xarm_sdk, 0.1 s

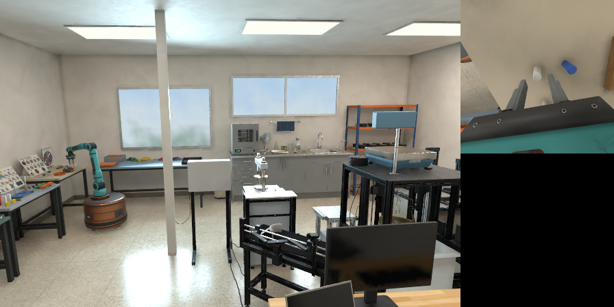R 493 -466 78, -1 0 -100, 97 -24 -1, 42. Base. Camera -508 4426 897, -33 -93 -16, -94 33 -1
arm.set_servo_cartesian([492.8, -466.5, 78.1, -179.7, 0.2, 76.1])
arm.set_gripper_position(324)
base.move(0.0, 0.0, 0.0)

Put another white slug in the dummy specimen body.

arm.set_servo_cartesian([493.1, -466.1, 54.6, -179.7, 0.2, 76.1])
